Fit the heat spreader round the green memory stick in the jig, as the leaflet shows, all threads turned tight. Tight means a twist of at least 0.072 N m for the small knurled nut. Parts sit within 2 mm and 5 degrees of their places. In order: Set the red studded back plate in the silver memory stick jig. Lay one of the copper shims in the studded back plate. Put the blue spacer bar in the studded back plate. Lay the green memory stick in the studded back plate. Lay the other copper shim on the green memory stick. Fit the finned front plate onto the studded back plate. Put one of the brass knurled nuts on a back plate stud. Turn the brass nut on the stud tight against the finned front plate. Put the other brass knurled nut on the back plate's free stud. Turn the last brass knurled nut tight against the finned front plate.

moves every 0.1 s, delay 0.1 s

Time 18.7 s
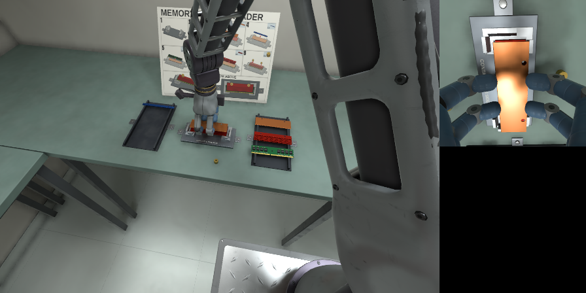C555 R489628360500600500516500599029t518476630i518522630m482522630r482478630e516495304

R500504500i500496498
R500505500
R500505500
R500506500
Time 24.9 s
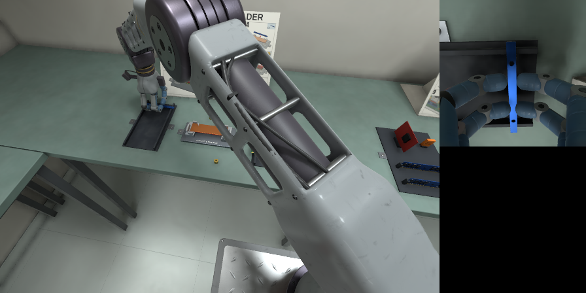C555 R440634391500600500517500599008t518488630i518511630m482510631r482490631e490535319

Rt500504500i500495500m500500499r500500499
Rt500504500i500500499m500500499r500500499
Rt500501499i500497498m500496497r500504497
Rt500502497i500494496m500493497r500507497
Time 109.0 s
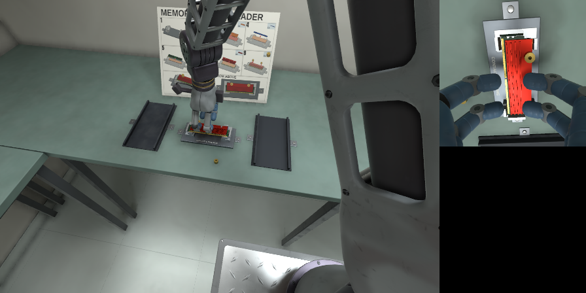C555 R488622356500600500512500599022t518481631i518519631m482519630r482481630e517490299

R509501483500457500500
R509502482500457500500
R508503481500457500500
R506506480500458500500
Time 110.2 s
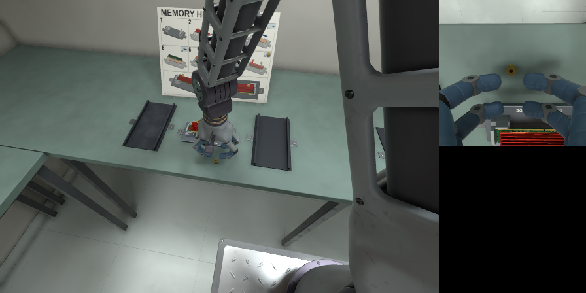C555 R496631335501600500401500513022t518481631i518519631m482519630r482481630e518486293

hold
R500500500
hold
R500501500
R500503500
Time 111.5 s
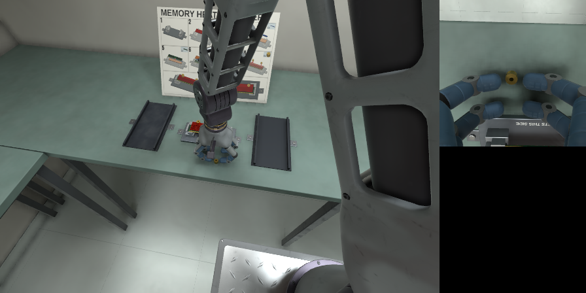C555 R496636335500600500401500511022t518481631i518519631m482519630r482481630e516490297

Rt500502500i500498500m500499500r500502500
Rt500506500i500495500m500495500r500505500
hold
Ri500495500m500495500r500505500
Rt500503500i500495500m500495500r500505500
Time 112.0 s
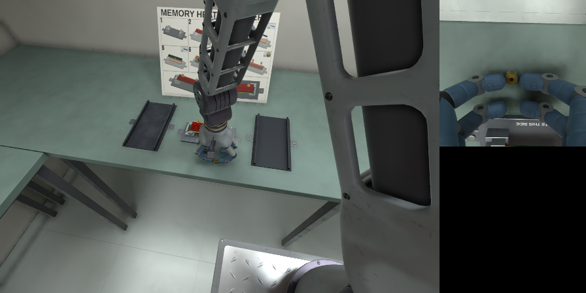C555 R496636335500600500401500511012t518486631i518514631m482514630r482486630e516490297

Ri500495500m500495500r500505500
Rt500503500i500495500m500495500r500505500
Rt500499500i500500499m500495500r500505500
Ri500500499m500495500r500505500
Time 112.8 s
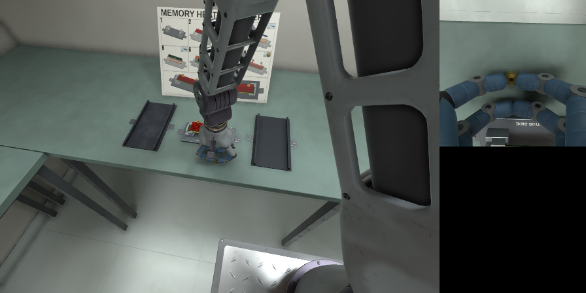C555 R496636335500600500401500511008t518487630i518511630m482507631r482494631e516490297

Rt500502499i500498499m500497499r500503499
Rt500504498i500495497m500494498r500506498
Rt500506497i500492495m500491495r500509495
R500500500
R500496500t500506497i500491495m500491495r500509495
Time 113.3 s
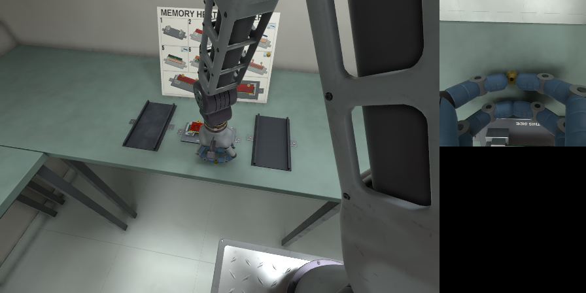C555 R496636335500600500401500511008t519488630i518511630m482506630r482494630e516490297

R500492501
R499485503501496500500
R499480506500489500500
R498478511500478500500
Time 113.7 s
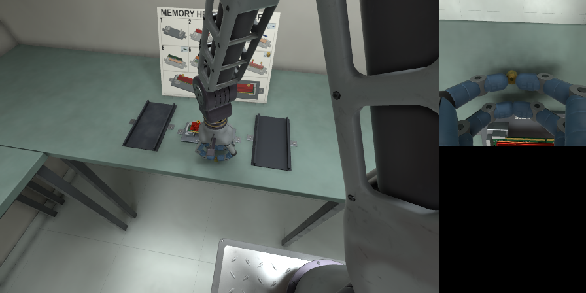C555 R496633336500600500400500509007t519488631i518511630m482506630r482494630e517488295

R496481517500468500500
R495484520500461500500
R496488521500457500500
R496492521500455500500
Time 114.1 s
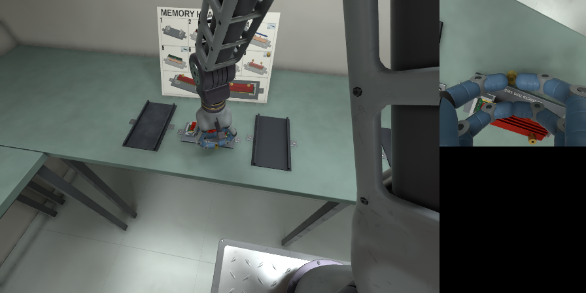C555 R494624343500600500409500458007t519488631i518511630m482506630r482494630e520486293

R496494520500454500500
R498496519500454500500
R499498518500455500500
R500501517500457500500
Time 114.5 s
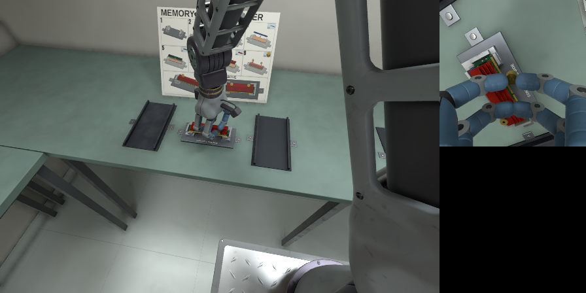C555 R493621351500600500449500414007t519488631i518511630m482506630r482494630e520487296

R501502516500460500500
R502504513500467500500
R502505509500474500500
R501505506501483501500
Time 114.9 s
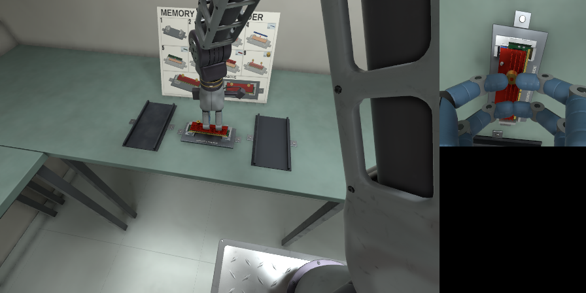C555 R493622358501600500506500400007t519488631i518511630m482506630r482494630e520490300

R500505504501491501500
R500503501500497500500
R500501500
R500500500500500500500
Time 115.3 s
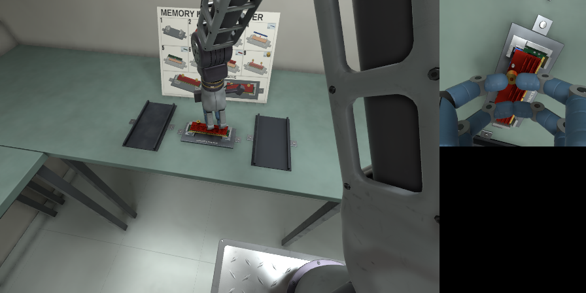C555 R494624360500600500522500403007t519488631i518511630m482506630r482494630e519492302

R500500500
hold
R503502500
R505504500
R504505500
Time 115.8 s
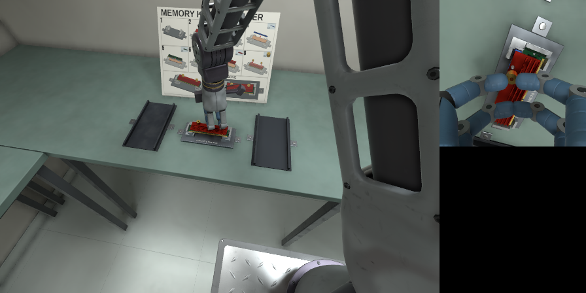C555 R495625360500600500523500403007t519488631i518511630m482506630r482494630e520492302

R502505500
R502505500
R501505500
R500504501
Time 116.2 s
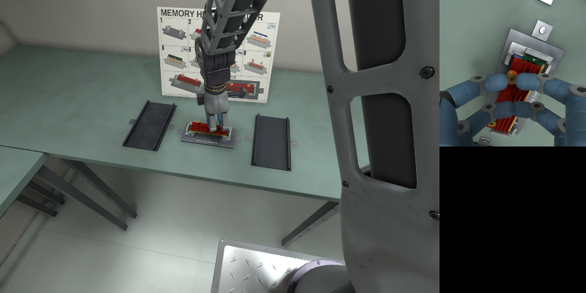C555 R496627360500600500523500403007t519488631i518511630m482506630r482494630e520493303

R500503501500501500500
R500501501500508500500
R499501503500518500500
R500501505500532500500
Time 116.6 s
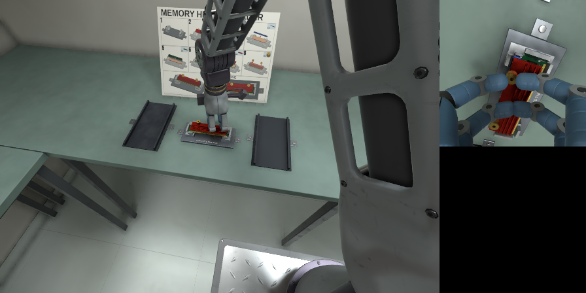C555 R495628360500600500514500401007t519488631i518511631m482506630r482494630e520493304

R501501507500544500500
R502501508500552500500
R504501508500557500500
R506501507500559500500
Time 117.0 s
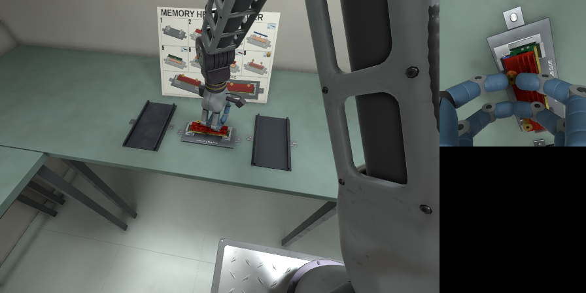C555 R496628364500600500439500421007t519488631i518511630m482506630r482494630e520495305

R507501505500559500500
R508501503500559500500
R509501502500559500500
R509501500500559500500
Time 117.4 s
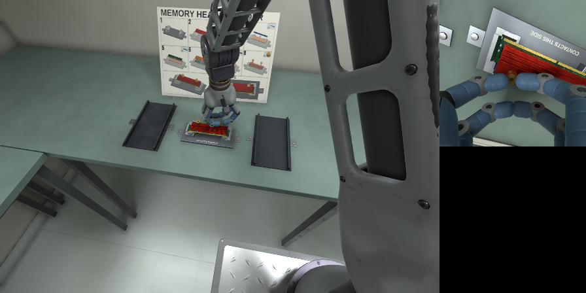C555 R499628365500600500401500486007t519488631i518511630m482506630r482494630e521495306

R509501498500560500500
R508501496500560500500
R507500494500559500500
R505500493500559500500
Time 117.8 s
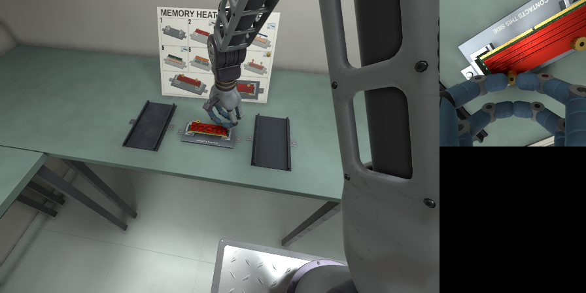C555 R503628364500600500427500568007t519488631i518511630m482506630r482494630e523494306

R504501492500559500500
R502500491500559500500
R500500491500559499500
R498500491500559499500
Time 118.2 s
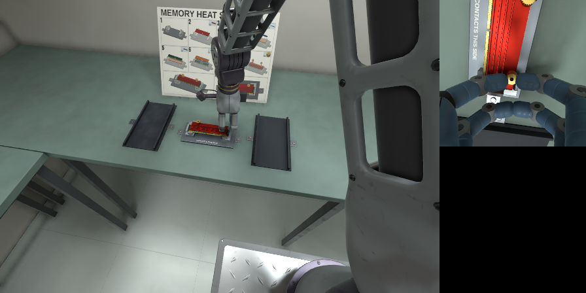C555 R504628361500600500507500600007t519488631i518511630m482506630r482494630e524492304

R496500492500559500500
R494501493500560500500
R493500494500560500500
R492500496500559500500
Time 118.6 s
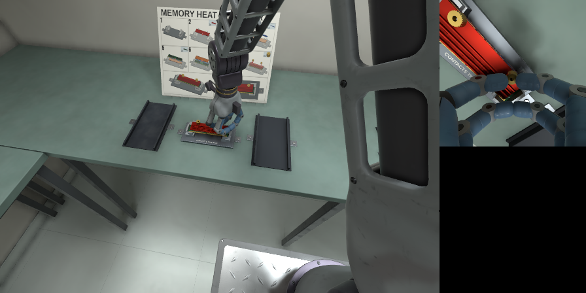C555 R503628357500600500582500557007t519488631i518511631m482506630r482494630e523491303

R491500497500559500500
R491500499500559499500
R491500501500558500500
R492500503500554500500
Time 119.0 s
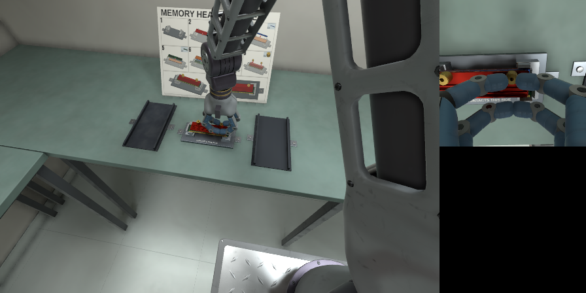C555 R499628357500600500596500473007t519488631i518511631m482506630r482494630e521491302

R494500504500547500500
R496500504500536500500
R497500503500525500500
R498500502500513500500
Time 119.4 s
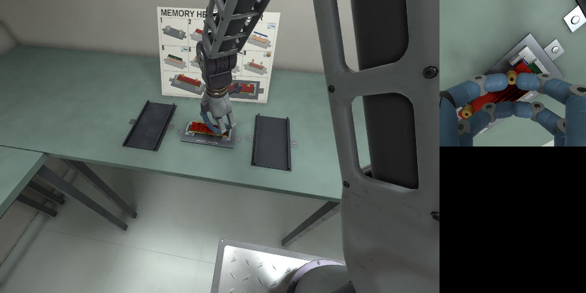C555 R496628358500600500558500419007t519488631i518511631m482506630r482494630e520492303

hold
hold
R500500499500497500500t500504498i500493496m500493496r500507496
R501500499500492500500t500501499i500497499m500498499r500503499
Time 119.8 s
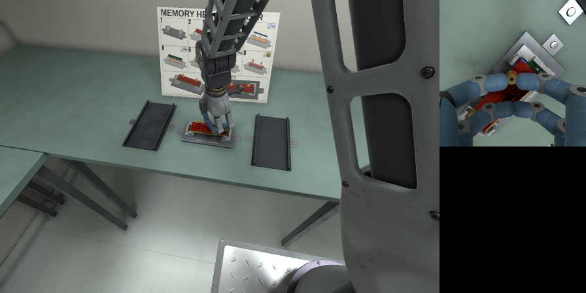C555 R496628358500600500556500417007t519488631i518511631m482506630r482494630e520493303

R502500498500481500500t500499500i500501500m500501500r500499500
R504500497500470500500
R506500496500456500500t500499500i500502500m500501500r500499500
R508500497500446500500t500498500i500502500r500499500
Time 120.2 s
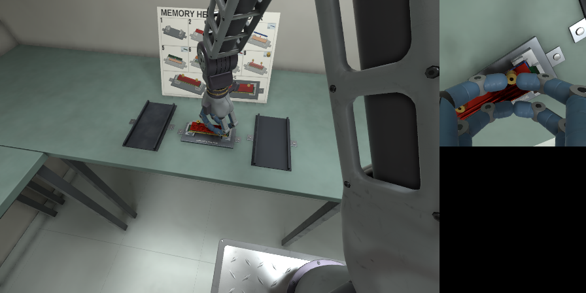C555 R497628357500600500581500441009t519487631i518512631m482507631r482493631e520492302

R509500498500442500500t500497500i500504500m500503500r500497500
R509501499499441500500t500495500i500505500m500508500r500491500
R508500502499440500500t500498500i500503500
R508500504500440500500i500501500
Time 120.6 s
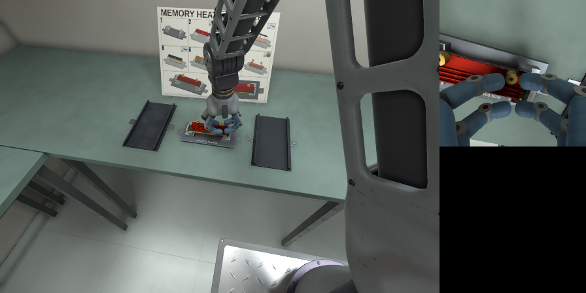C555 R502628357500600500594500535018t519483631i518516631m482513631r482487631e523491302

R507500505500441501500
R506500507500441501500
R504500508500441500500
R502500509500441500500
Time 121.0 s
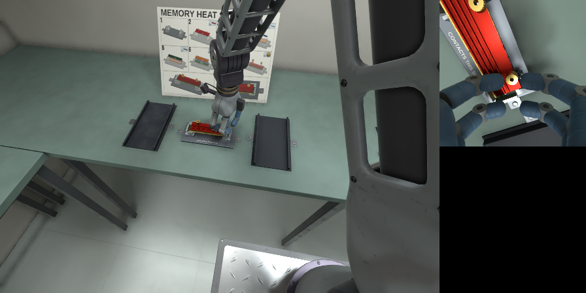C555 R504628360500600500531500595017t519484631i518516631m482516631r482484631e524492304

R500500509500441500500
R499500509500440500500
R496500508500440500500
R494501508500441501500
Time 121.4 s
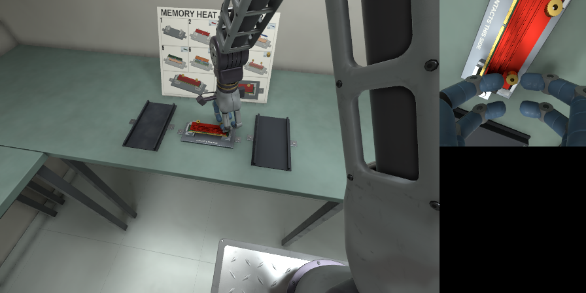C555 R504628363500600500455500589017t519484631i518516631m482516631r482484631e524493305

R493500505500441501500
R492500504500441500500
R491499502500441500500
R491500500500440500500
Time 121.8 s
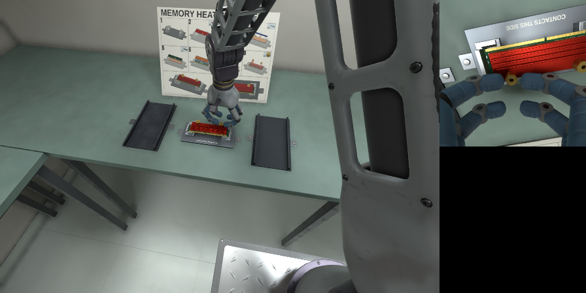C555 R501628365500600500402500521017t519484631i518516631m482516631r482484631e523495306

R491500498500440500500
R492501497500441500500
R493500495500441501500
R494500493500441501500
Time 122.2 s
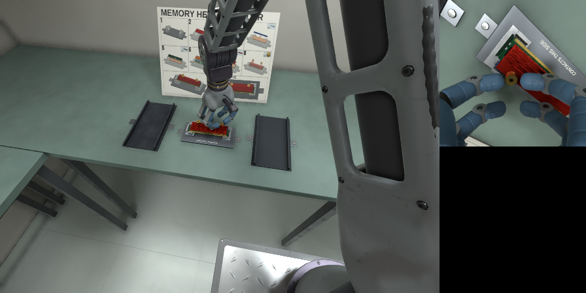C555 R497628364500600500422500437017t519484631i518516631m482516631r482484631e520495306

R496500492500441500500
R498500491500442500500
R499500492500451500500
R500500495500463500500
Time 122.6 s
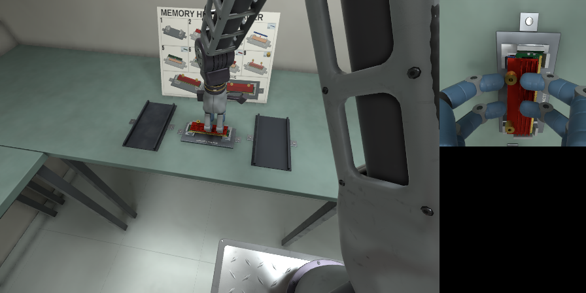C555 R495628360500600500505500400017t519484631i518516631m482516631r482484631e519494304

R501500497500479500500
hold
R500500500
hold
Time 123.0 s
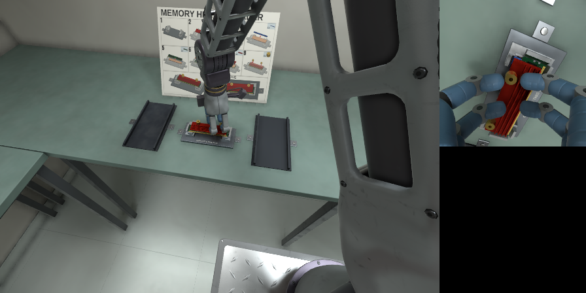C555 R496628360500600500524500403017t519484631i518516631m482516631r482484631e519493304

Rt500503500i500498500m500498500r500502500
Rt500506500i500495500m500495500r500506500
R499500501m500495500
Rt500504500i500495500m500495500r500506500
R500500500t500498500i500495500m500494500r500506500
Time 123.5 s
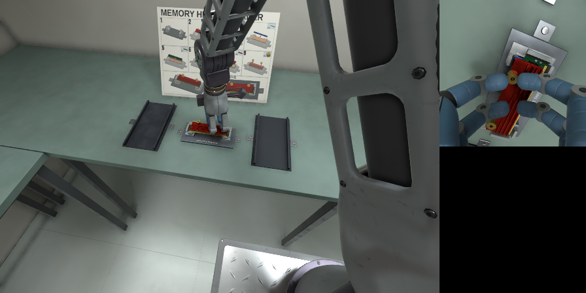C555 R495628360500600500523500403008t519488631i518513631m482511631r482489631e519493304

Ri500499500m500495500r500506500
Rm500494499r500505499
Rt500503499i500497498m500498498r500502498
Rt500505498i500493496m500496496r500504496
Rt500507497i500491495m500493495r500507495
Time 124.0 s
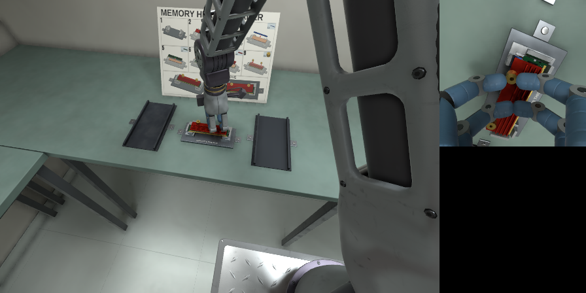C555 R495628360500600500523500403008t519488631i518512631m482506629r482494630e519493304

Rm500494496
Ri500490494m500493496r500507496
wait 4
R500501500500501500500
R500501501500508500500
R499500503500518500500
R500500505500532500500
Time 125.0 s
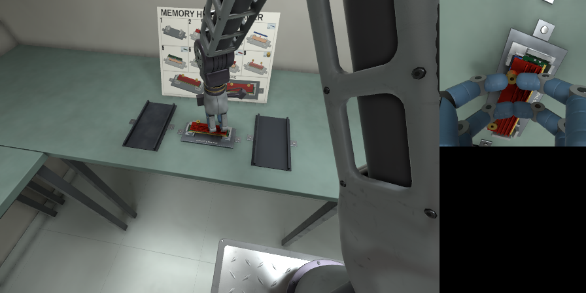C555 R495628360500600500518500402008t519488631i518512631m482506629r482494630e519493304

R500501507500544500500
R502501508500552500500
R504500508500557500500
R506500507500559500500
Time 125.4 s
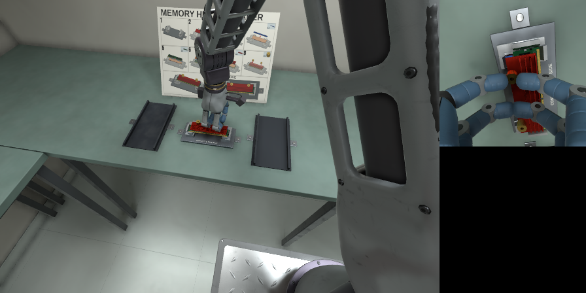C555 R496628363500600500449500414008t519488631i518512631m482506629r482494630e520495306

R507500505500559500500
R508500504500559500500
R508500502500559500500
R508500500500559500500
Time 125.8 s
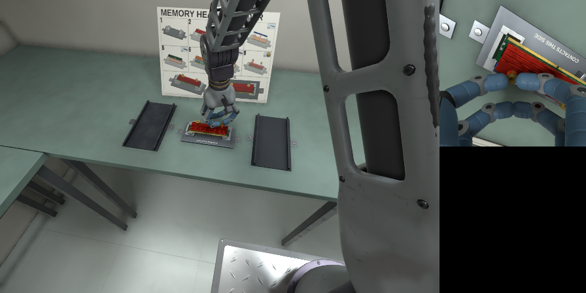C555 R499628365500600500401500485008t519488631i518512631m482506629r482494630e522495307

R508500498500559500500
R508500496500559500500
R507500494500560499500
R505500493500560499500
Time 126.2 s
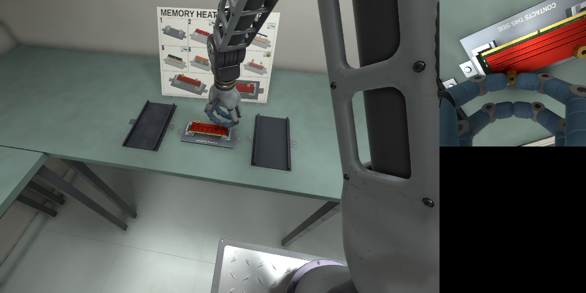C555 R503628365500600500419500559008t519488631i518512631m482506629r482494630e523494306

R503500492500559500500
R501500491500559500500
R499500491500559500500
R497500491500559499500
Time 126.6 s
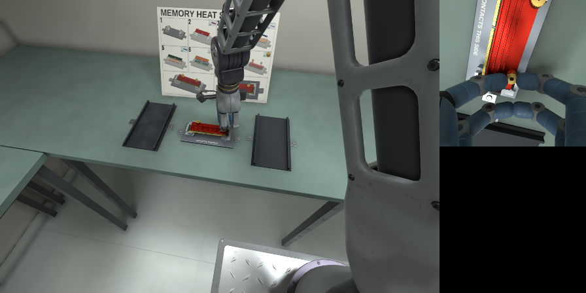C555 R504628361500600500496500600008t519488631i518512631m482506629r482494630e524493305

R495500492500559499500
R493500493501559500500
R492500494501559500500
R491500496500559500500
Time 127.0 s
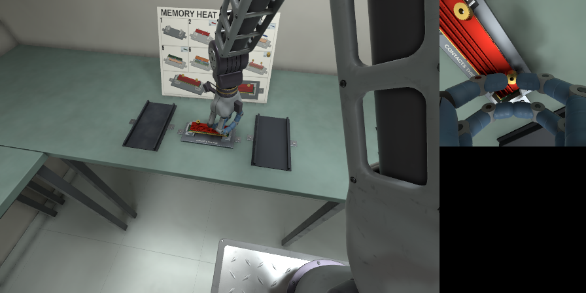C555 R503628357500600500582500558008t519488631i518512631m482506629r482494630e523491302

R490500498500559500500
R490500500500559500500
R490500502500558500500
R492500504500554500500
